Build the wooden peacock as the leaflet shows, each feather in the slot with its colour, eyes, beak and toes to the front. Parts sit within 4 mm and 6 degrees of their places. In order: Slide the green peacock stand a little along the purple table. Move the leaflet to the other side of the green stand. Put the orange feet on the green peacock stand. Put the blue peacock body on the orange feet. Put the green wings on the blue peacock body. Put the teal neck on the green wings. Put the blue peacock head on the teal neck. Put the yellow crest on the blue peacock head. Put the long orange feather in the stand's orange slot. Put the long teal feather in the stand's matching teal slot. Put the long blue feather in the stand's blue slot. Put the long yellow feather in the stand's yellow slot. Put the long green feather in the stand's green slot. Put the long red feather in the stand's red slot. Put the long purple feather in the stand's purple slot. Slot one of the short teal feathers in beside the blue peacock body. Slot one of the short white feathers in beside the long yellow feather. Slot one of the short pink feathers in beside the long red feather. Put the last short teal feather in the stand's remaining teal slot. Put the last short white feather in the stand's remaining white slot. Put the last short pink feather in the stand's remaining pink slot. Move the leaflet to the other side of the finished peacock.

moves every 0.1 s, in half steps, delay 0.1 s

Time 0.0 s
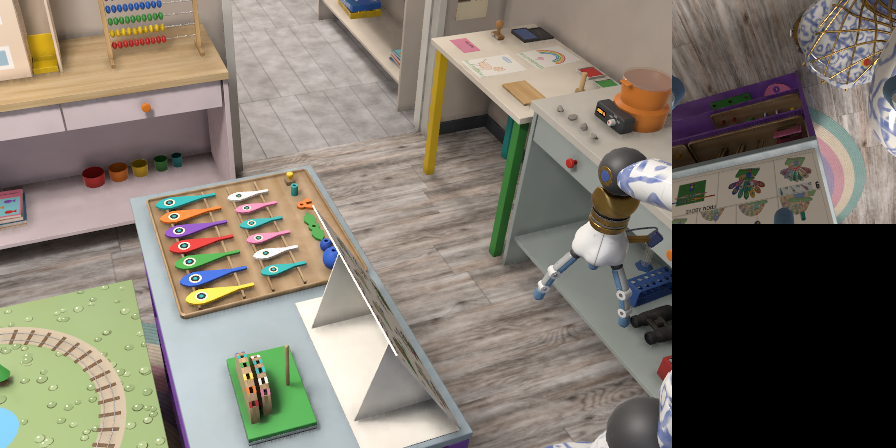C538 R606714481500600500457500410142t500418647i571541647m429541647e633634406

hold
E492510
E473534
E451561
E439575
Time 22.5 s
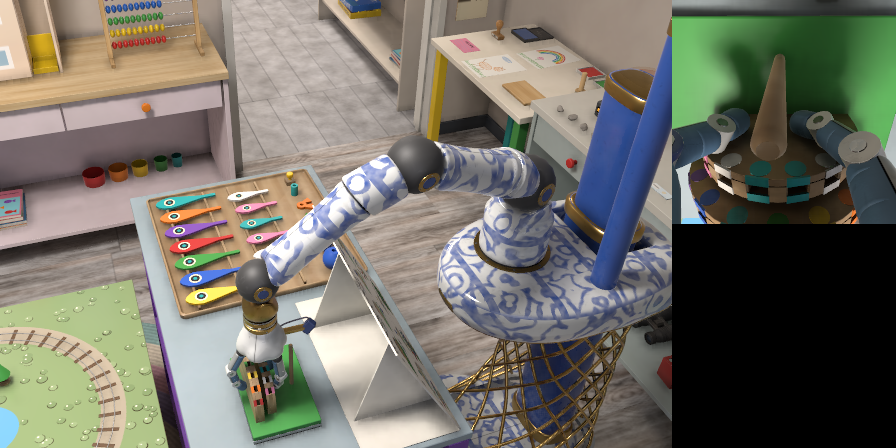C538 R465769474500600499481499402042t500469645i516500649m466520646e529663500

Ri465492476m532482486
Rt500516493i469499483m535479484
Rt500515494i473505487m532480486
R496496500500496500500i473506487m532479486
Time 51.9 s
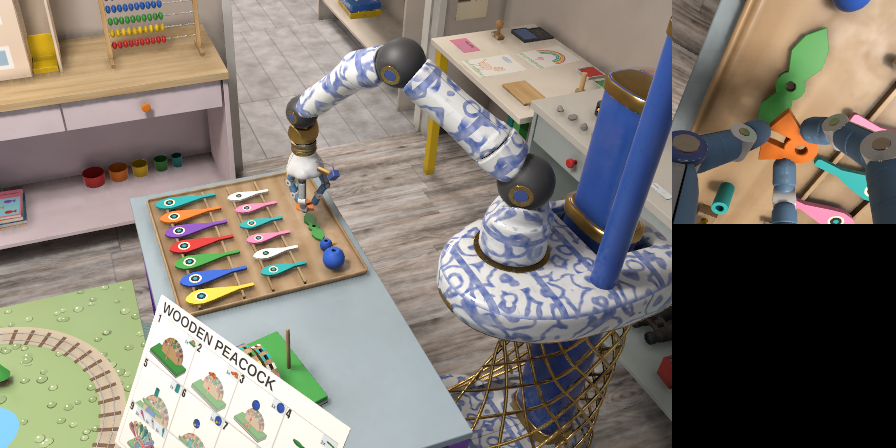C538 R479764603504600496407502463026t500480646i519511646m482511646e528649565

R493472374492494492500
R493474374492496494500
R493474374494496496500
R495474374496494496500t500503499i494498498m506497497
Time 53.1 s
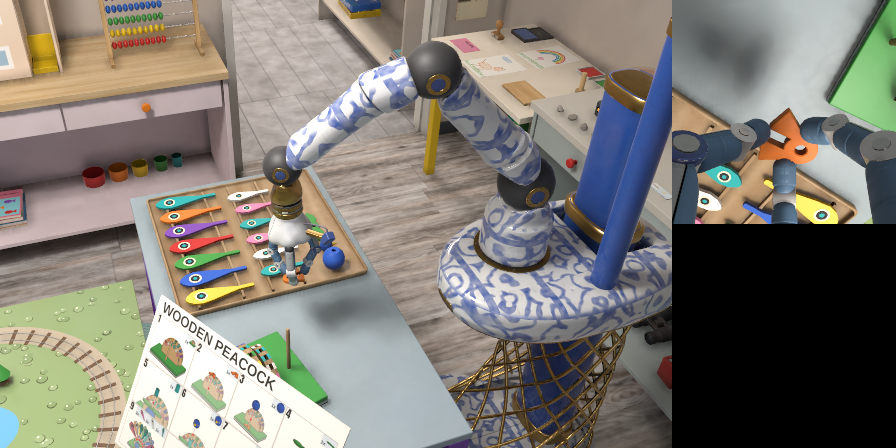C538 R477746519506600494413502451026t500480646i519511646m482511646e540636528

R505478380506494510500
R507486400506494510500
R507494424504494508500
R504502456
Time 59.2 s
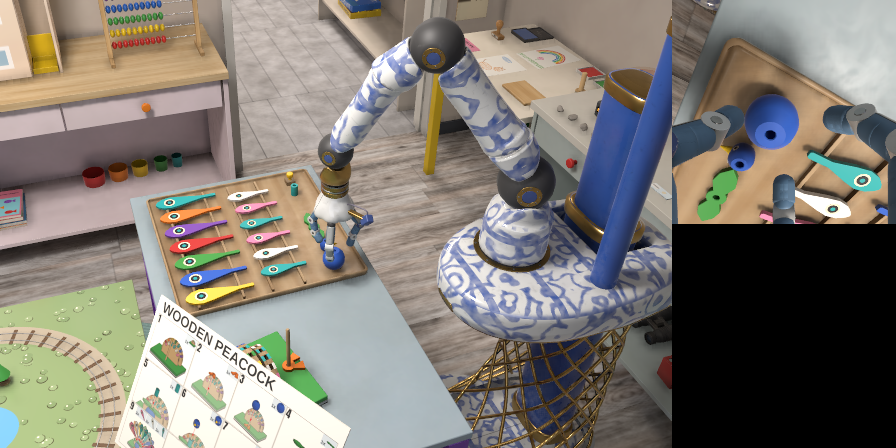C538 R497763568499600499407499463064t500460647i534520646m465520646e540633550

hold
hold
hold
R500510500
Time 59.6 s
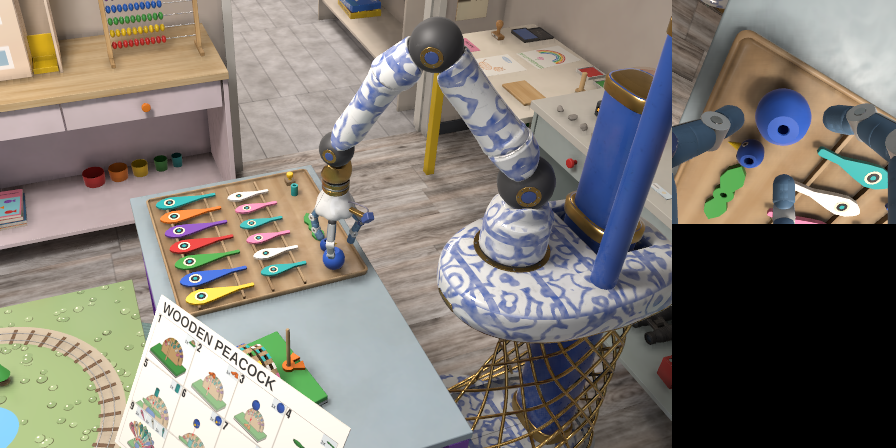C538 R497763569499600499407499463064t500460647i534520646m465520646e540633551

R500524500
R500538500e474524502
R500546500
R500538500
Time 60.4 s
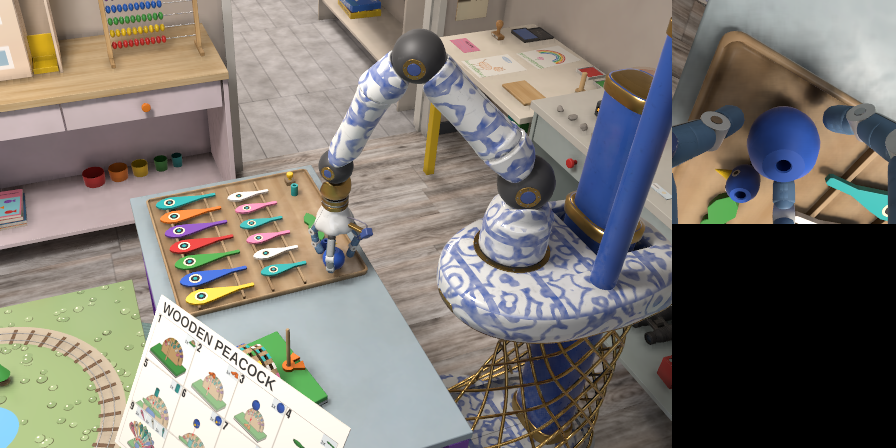C538 R497774569499600500407499463064t500460647i534520646m465520646e533640552

hold
Rt500503500i498499500m502499500
Rt500505500i496498500m504498500
Rt500505500i496498500
Rt500506500i496498500m504498500
Rt500506500i496498500m504498500
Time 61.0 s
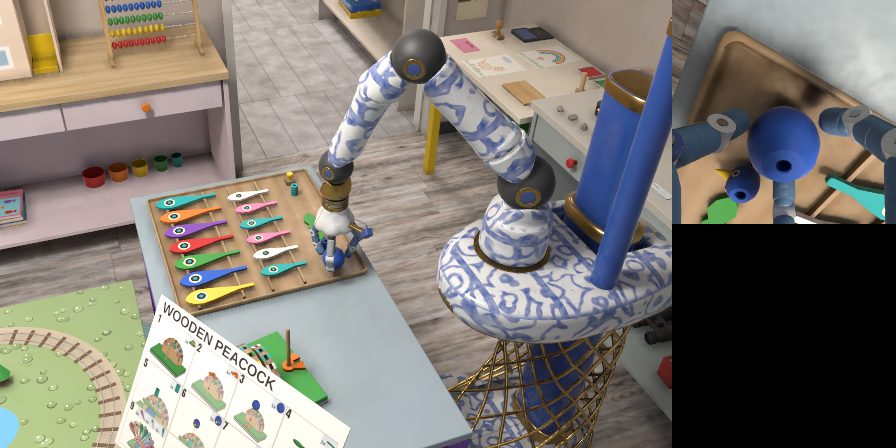C538 R497774569499600500407499463054t500466647i531518646m469518646e533640552

Rt500506500i496498500m504498500
Rt500506500i496498500m504498500
Rt500502499i498499499m502499499
Rt500505498i494496498m506496498
Rt500507497i491494497m509494497
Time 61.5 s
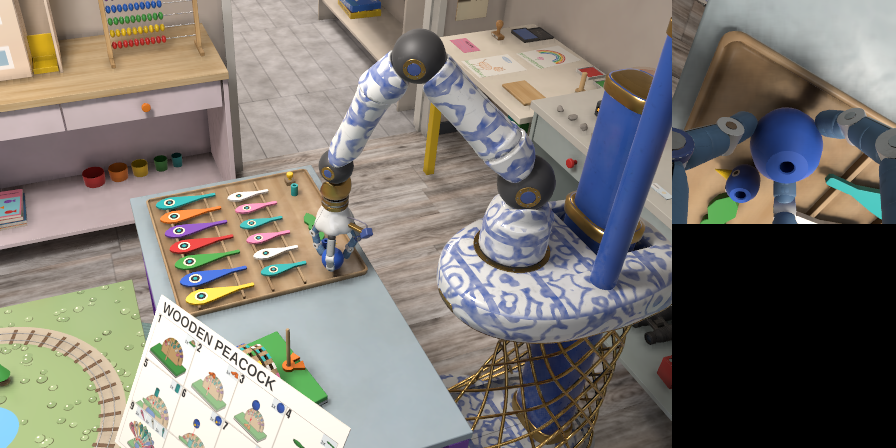C538 R497774569499600500407499463048t500470647i528517646m472517646e533640552

hold
R500494500
R500490500t500506498
R500484500
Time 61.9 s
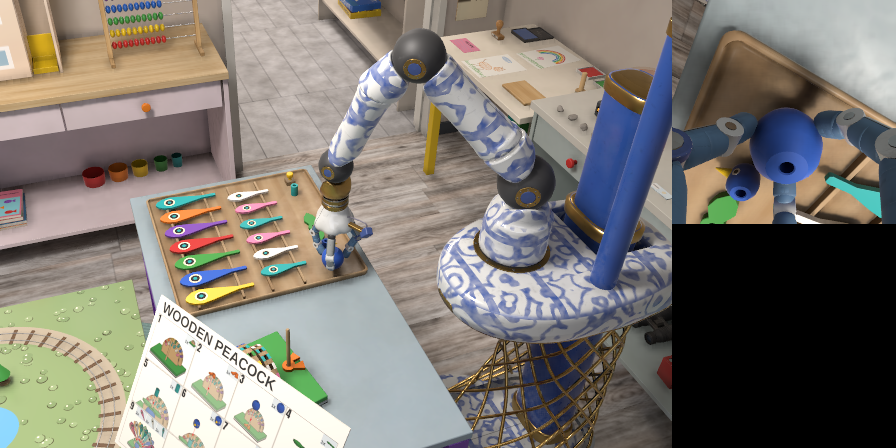C538 R497773569499600500407499463047t500470646i528516646m472517646e534639552

R502478500
R504474498
R506476498
R508478500
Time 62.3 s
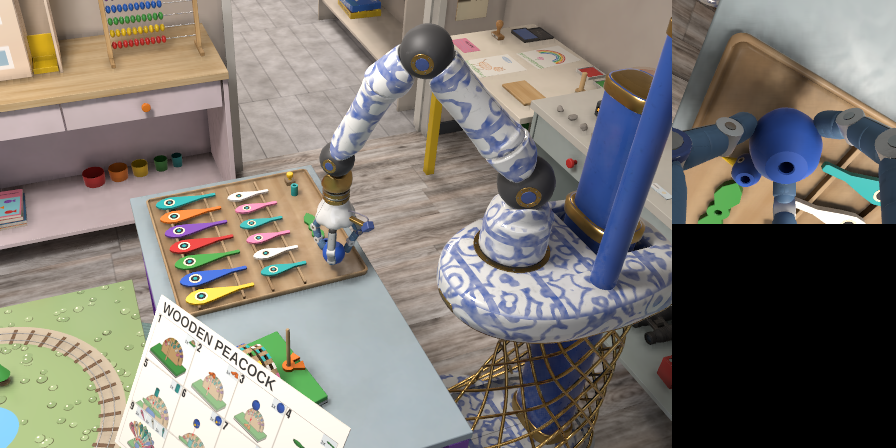C538 R498768568499600500407499463047t500470646i528516646m472517646e537636551

R506482500
R504488498
hold
hold
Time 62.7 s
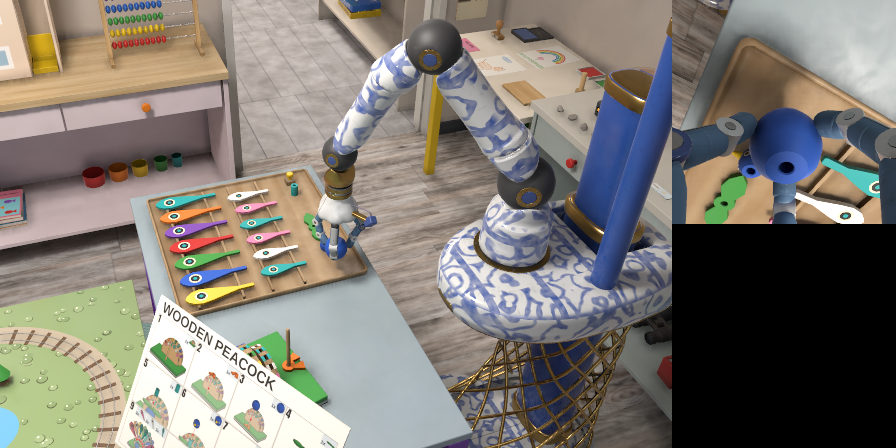C538 R499765568499600500407499463047t500470646i528516646m472517646e540634550

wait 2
R496494484498500498500
R488486464496498494500
R479474436492494492500
R471464412490492490500
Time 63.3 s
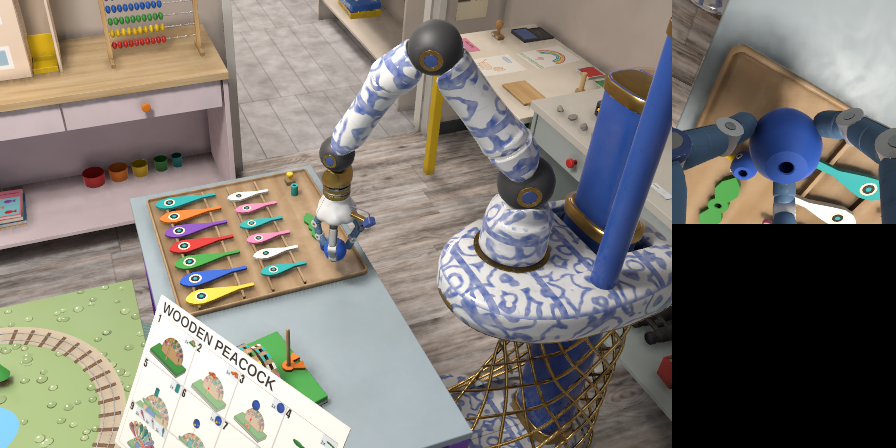C538 R497763563502600497407501462047t500470646i528516646m472517646e540634547

R467458394490492490500
R463454382490492490500
R463452378492490494500
R463454380496490498500
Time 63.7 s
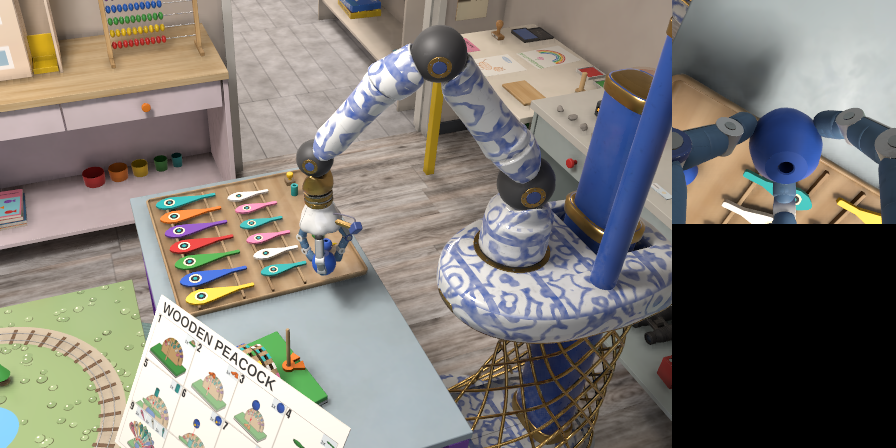C538 R490753538510599491410505456047t500470646i528516646m472517646e541633538

R463454378498490502500
R463454376502488506500
R465458378506490512500
R467462382506492514500
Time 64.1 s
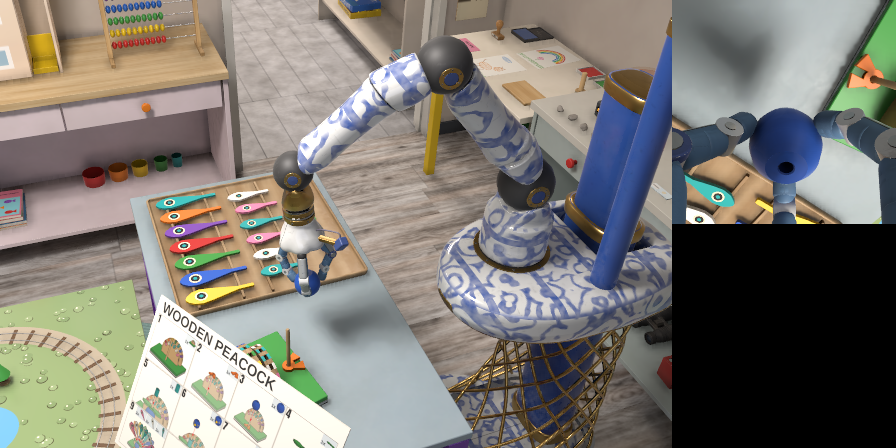C538 R482743511508599493414504449047t500470646i528516646m472517646e542634527

R473472398506492512500
R479484420506494510500
R487496450504498508500
R494506476
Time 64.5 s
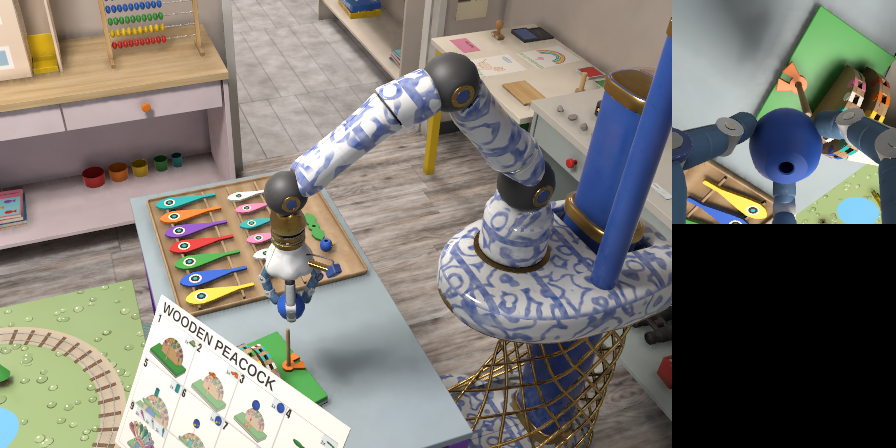C538 R477738491501600498417499445047t500470646i528516646m472517646e543637518

R498508492
R498506498i492496497
hold
hold
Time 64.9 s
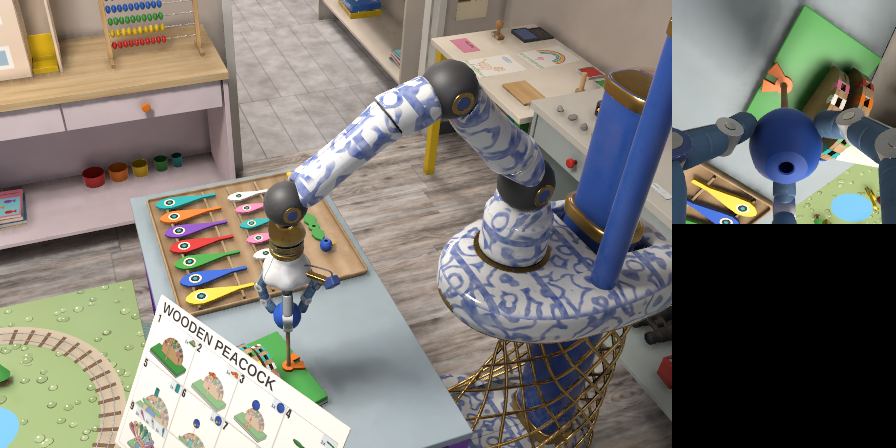C538 R476740489500600498417499445047t500470646i528516646m472516646e542637517

hold
hold
R500502502
R502504502
R502508502
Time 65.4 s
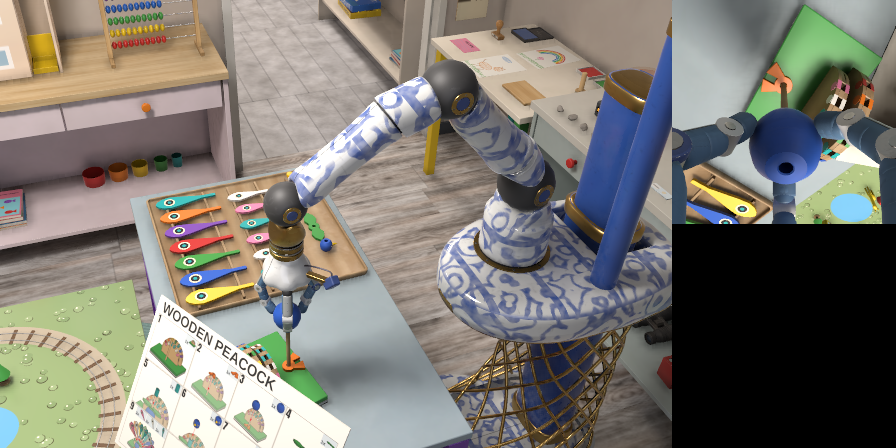C538 R476740489499600498417499445047t500470646i528516646m472516646e542637517

R500510500
R500516500
R500522500
R500536500
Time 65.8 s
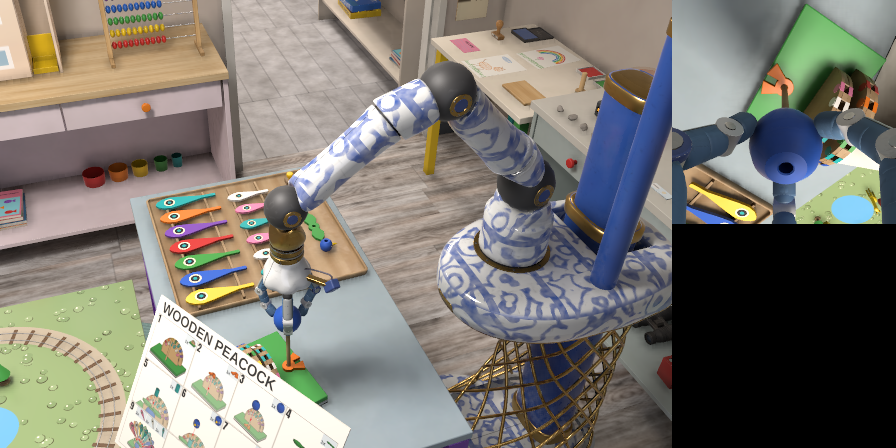C538 R476743489500600498417499445047t500470646i528516646m472516646e541639516

R500554500
R500568500
R500574500
R500570500
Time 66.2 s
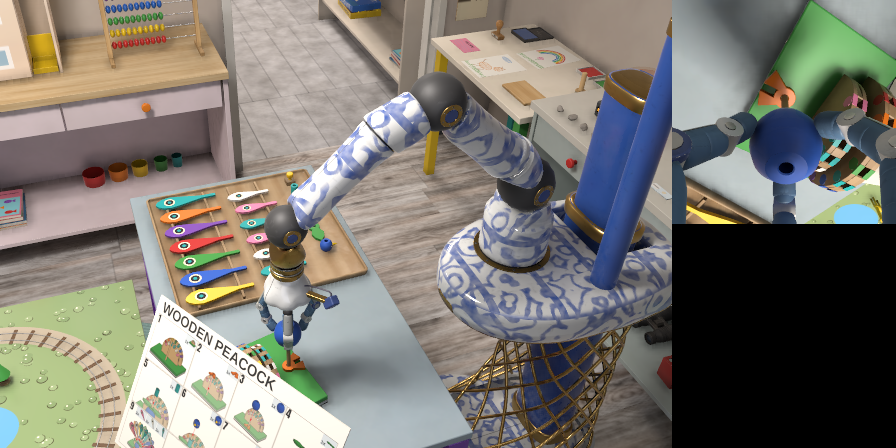C538 R476756489500600498417499445047t500470646i528516646m472516646e535645514

R500562500e480530482
R502540500
R502518500
R500506502
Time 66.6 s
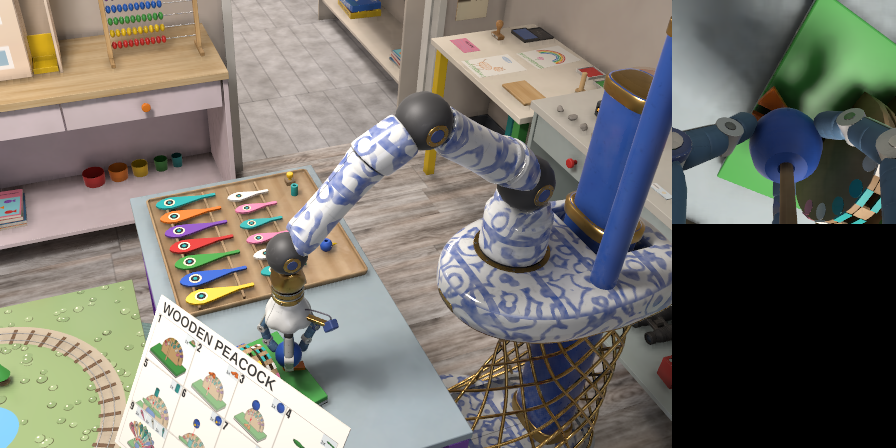C538 R476767489500600499417499445047t500470646i528516646m472517646e532649511

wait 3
Rt500503499i496498499m504497499
Rt500499500i499500500m501500500
Ri501500500m499500500
Rt500499500i501501500m499501500
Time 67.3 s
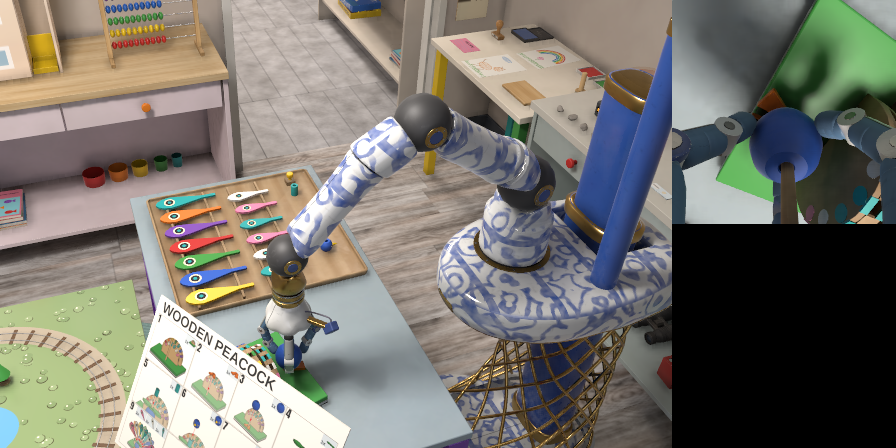C538 R476768489499600498417499445050t500469647i529517646m471517647e532650511

Rt500498500i502501500m498501500
Rt500497500i502502500m498501500
Rt500497500i502501500m498501500
Rt500497500
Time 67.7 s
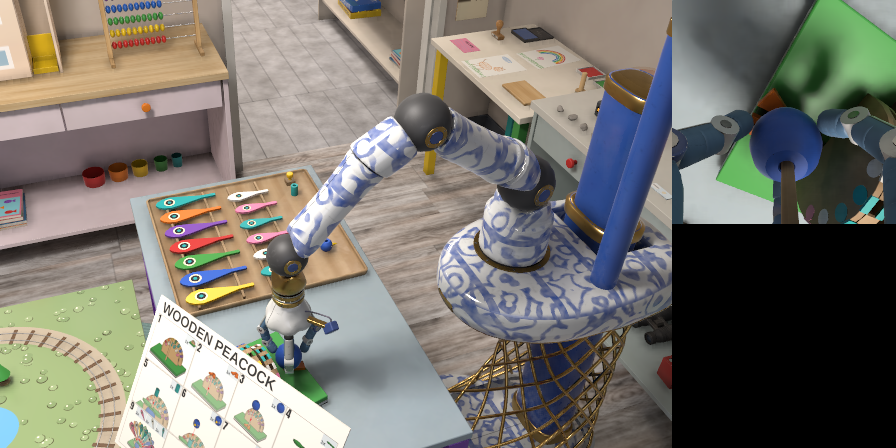C538 R476768489499600498416499445055t500465647i531518646m469518647e532649511

hold
Rt500498500
R500498500
R500496500
R500484500
R500468500
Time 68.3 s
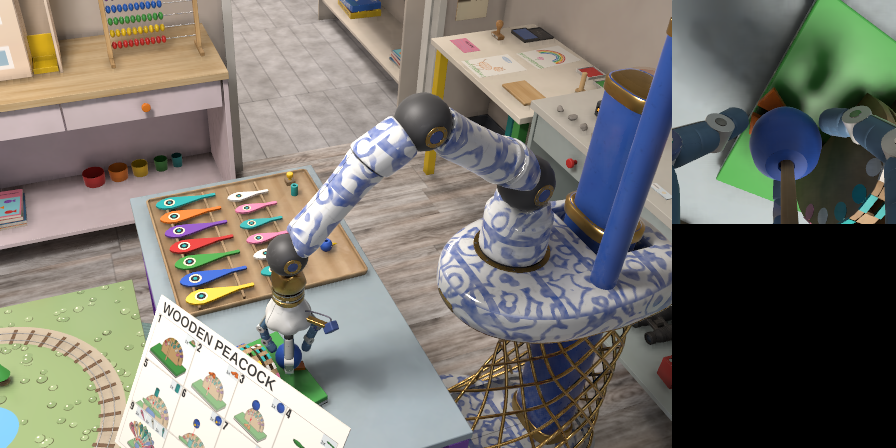C538 R476767489500600498416499445057t500463647i531518646m468519647e533649511

R502450502
R502432502
R500424500
R500426500
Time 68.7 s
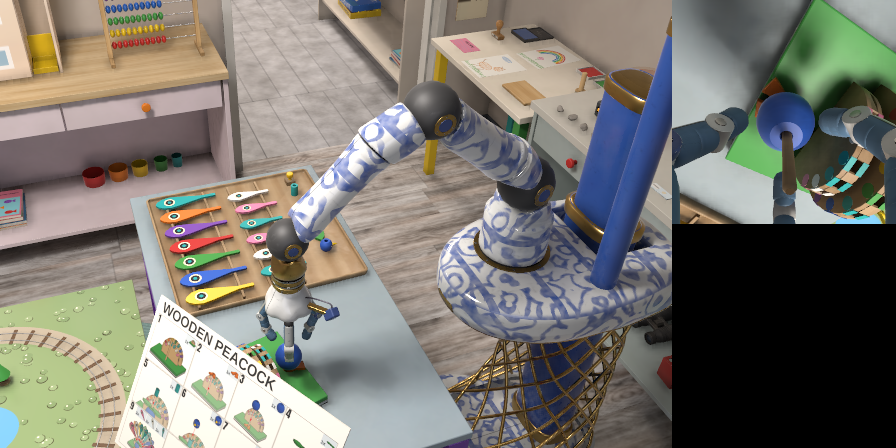C538 R476757489499600498417498445058t500463647i531518646m468519647e536644513

R500442500
R500460500
R500478500
hold
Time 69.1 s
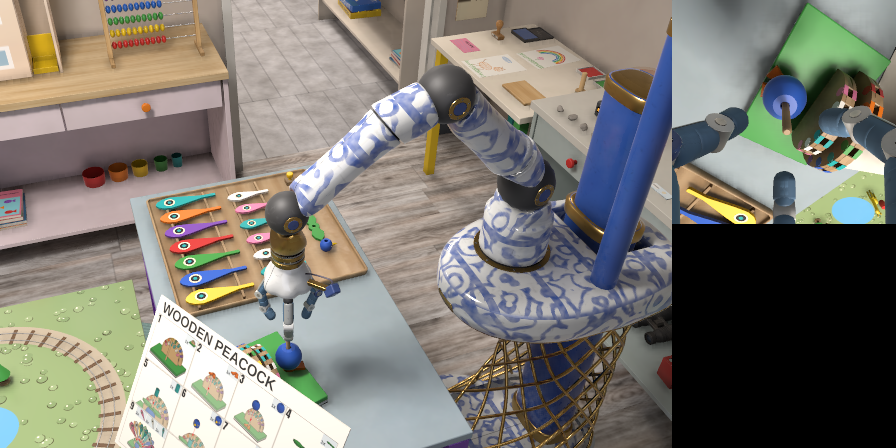C538 R476744489499600498417498445058t500463647i531518646m468519647e541638516

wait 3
Ri501500500
Rt500494502i506503502m494503502
Rt500482504i519511504m482510504
Rt500468502i529517502m472516502
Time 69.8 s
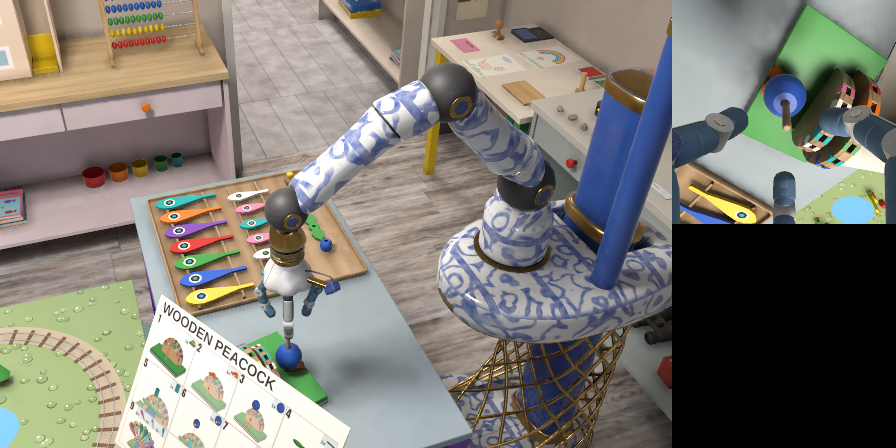C538 R476743489499600498417499445065t500460648i535520648m465520648e541638516

Rt500466499i529517499m470517499
Rt500474496i523513496m477513496
Rt500486497
Rt500493498
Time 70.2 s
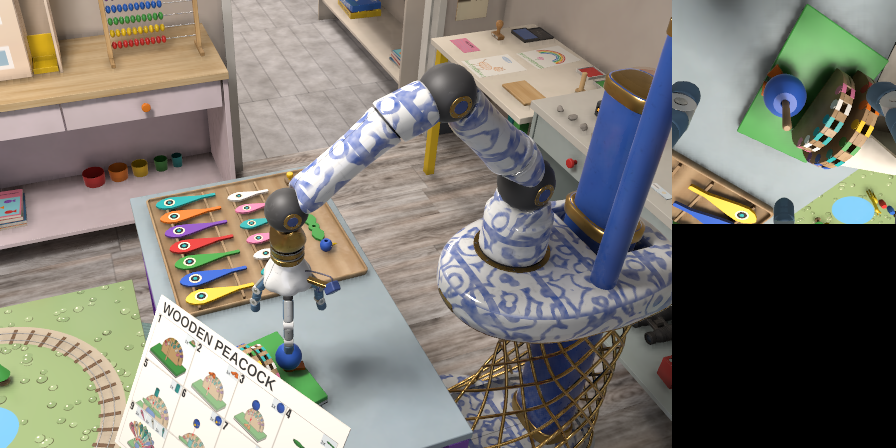C538 R476743489499600498417499445140t500422648i568539648m433539648e541638516

hold
Rt500499500
R500500502t500506500i498499500m502499500
R502498516t500513500i493496500m507496500
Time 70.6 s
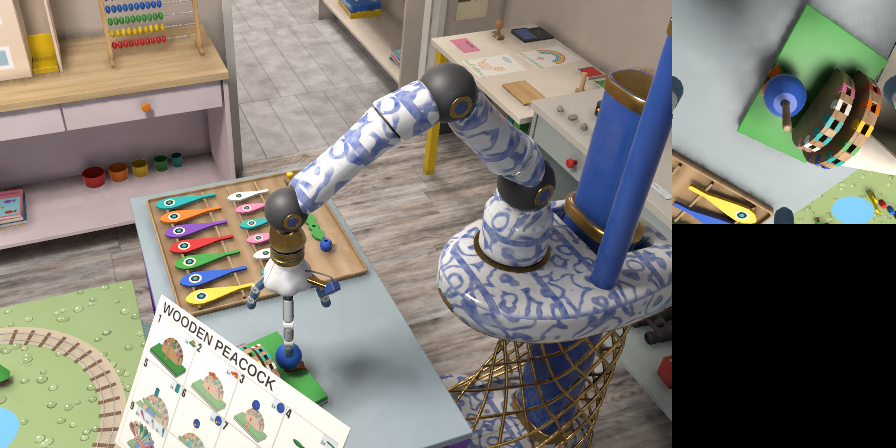C538 R476743489499600498417499445142t500417647i571541647m430541647e541638516

R506496538500502500500t500512500i490494500m510494500
R507496570500504498500t500509500i490494500m509495500
R509500596502506498500t500506500i491495500m509495500
R509508614502508498500t500505500i490495500m509495500
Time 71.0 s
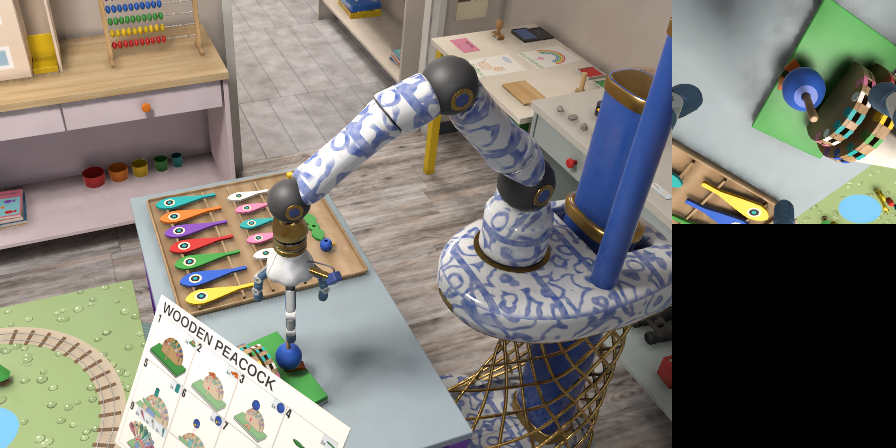C538 R477743500500600498415499447121t500432647i560534647m441534647e543635522

R507516626502508496500t500505500i490495500m509495500
R503526630502508496500t500506500i490494500m509495500
R501534626502508498500t500507500i490494500m509495500
R503538624502508500500t500507500i490494500m509495500
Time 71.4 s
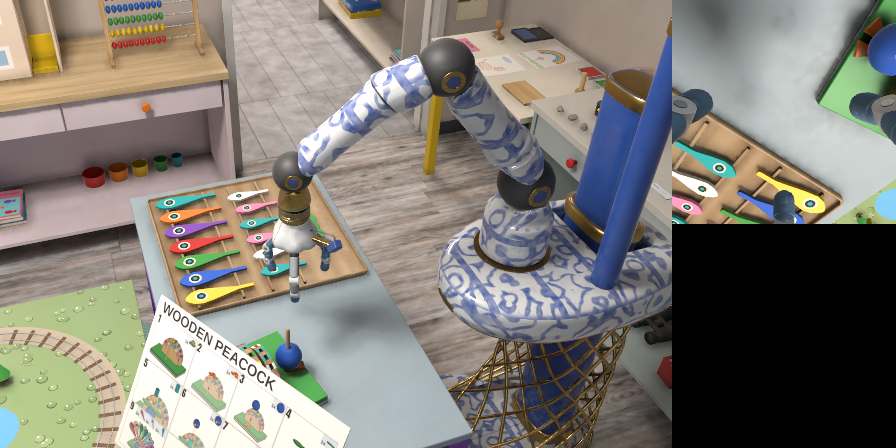C538 R478747528502600499412501452099t500439647i548528647m451528647e540634533

R505542626502506500500t500508499i490494497m509494499
R505542626502506500500t500508499i490494493m510494495
R509542624502508500500t500508500i490494489m510494491
R511542622500508502500t500509500i490494489m511494488
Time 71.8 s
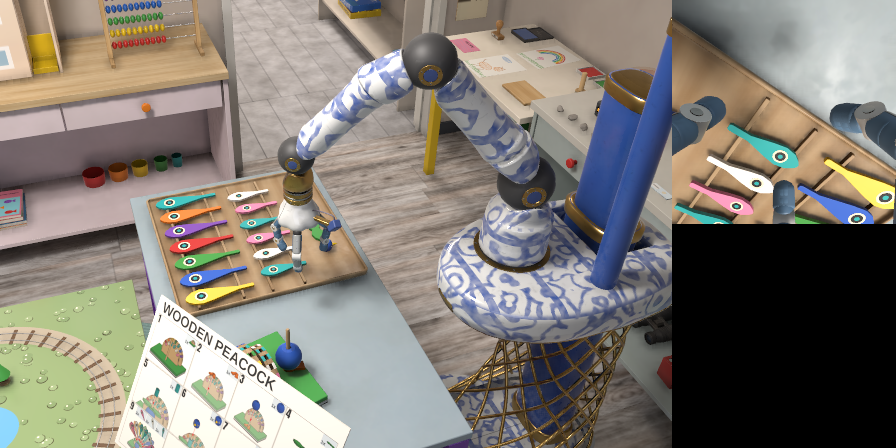C538 R479757555502600500410502456073t500449646i535520642m463521644e534638545

R513544624500506502500t500511494i496498494m504498494
R513546622500508502500t500512490i497498496m503498494
R513546616500510504500t500512488m502499497
R515544604t500508497i497498498m504498498
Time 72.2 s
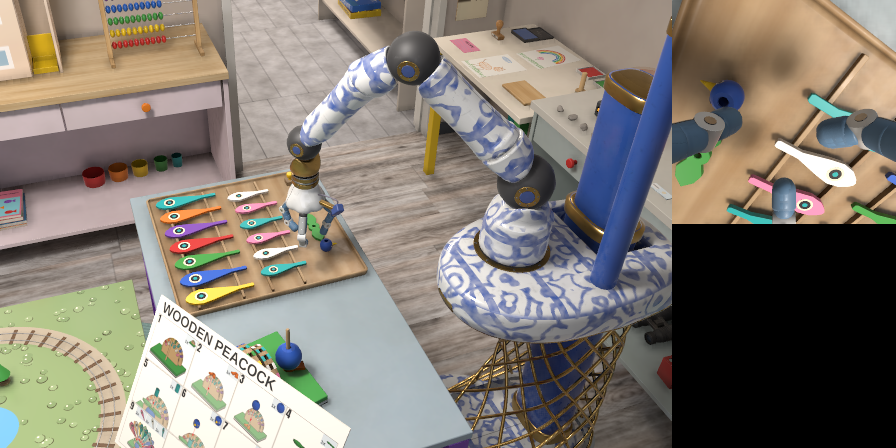C538 R482767582501600499407500462052t500463639i527516633m471516634e530645561

R513538586502502502500t500498501i499500500m501499499
R507528560t500499499i501500500
R504518534t500502495i501501500
R502508514t500502499i498499499m503499499
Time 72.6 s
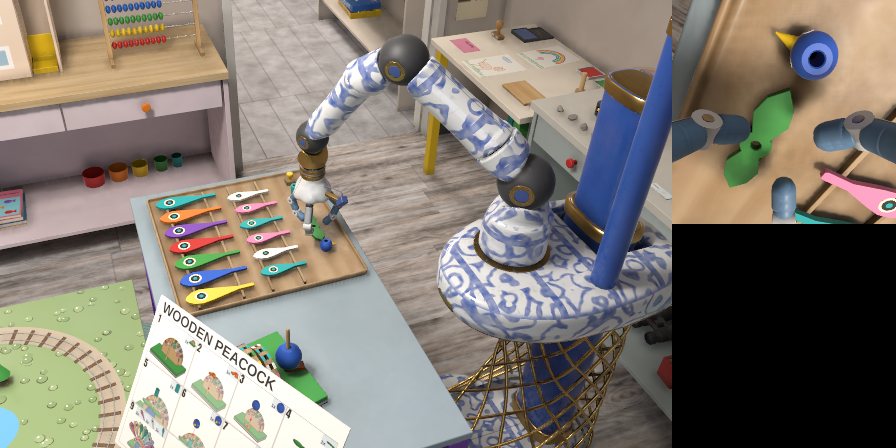C538 R484774599499600499407499464048t500466636i527515632m473515633e528650570

Rt500499500i500500501m500501500
Rt500500499i499499500m501500500
Rt500501498i501501501m499501501
R500500500t500502498m499500500
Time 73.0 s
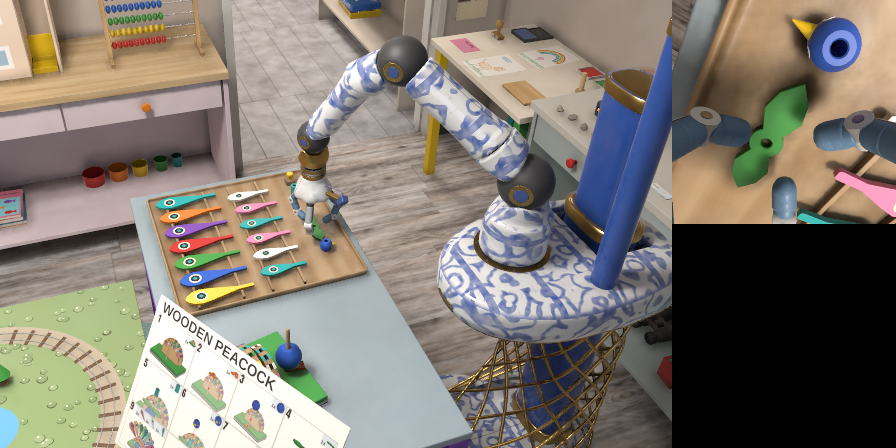C538 R484775600499600500407499464046t500468633i526515633m474515633e528651570

R500506500
R500514500i501500500
R500524500
R500530502e484522500
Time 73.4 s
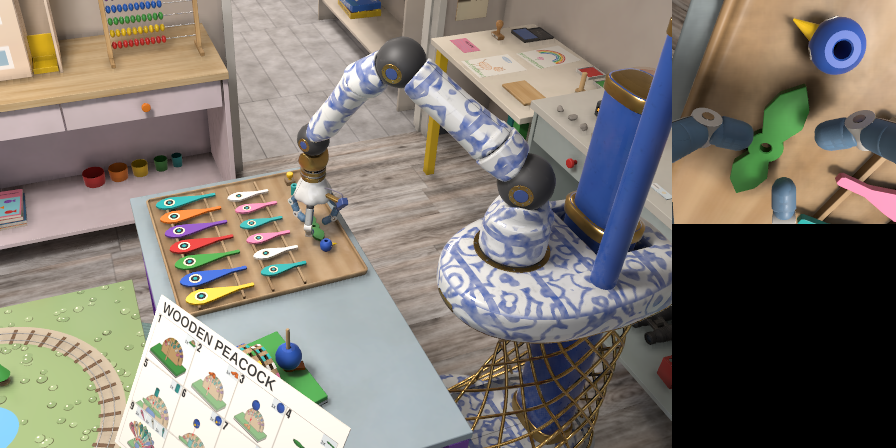C538 R484778600499600499407499464046t500469633i527516633m473515632e527653571

R500524502e488518500
R500514500
hold
hold
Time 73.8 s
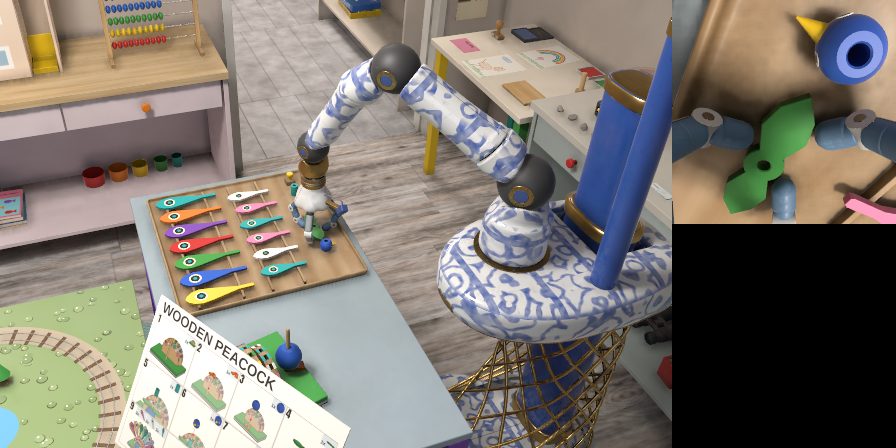C538 R484782600499600499407499464046t500469633i527515633m473515632e525655571

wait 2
Rt500503500i496498500m504498500
hold
Rt500503500i496498500m504498500
Rt500506500i496498500m504498500
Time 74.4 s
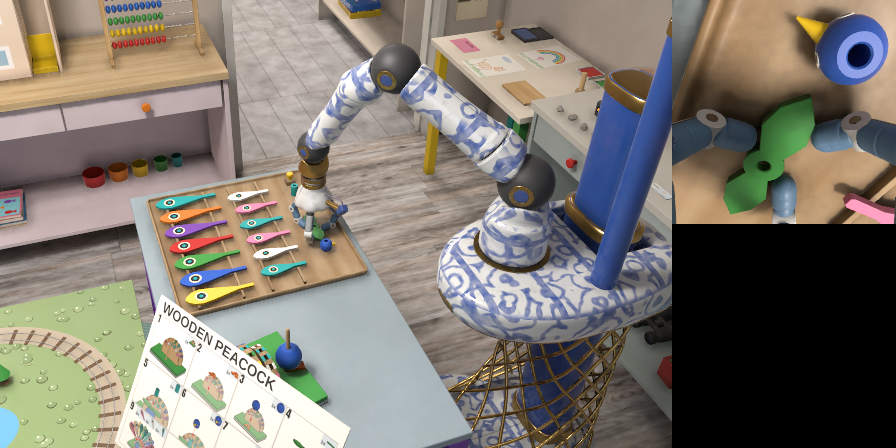C538 R484782600499600499407499464039t500472632i524514632m477514632e525655571

Ri496498500m504498500
Ri496498500m504498500
Rt500499499i499499499m501499499
Rt500501498i497497498m502498498
